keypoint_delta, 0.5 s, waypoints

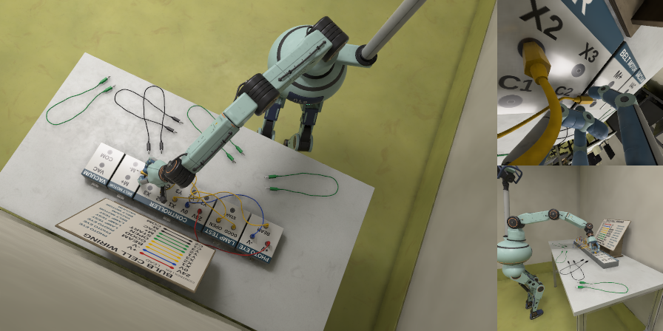R -203 1472 421, -51 83 21, -78 -55 28, 34, tips 0 28 103, 20 12 147, -20 12 147. Base. Camera 1531, 11 95 30, 99 -11 0

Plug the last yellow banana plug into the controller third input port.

R500500501488492502511509494t500500500i494496497m513492496 B500500500
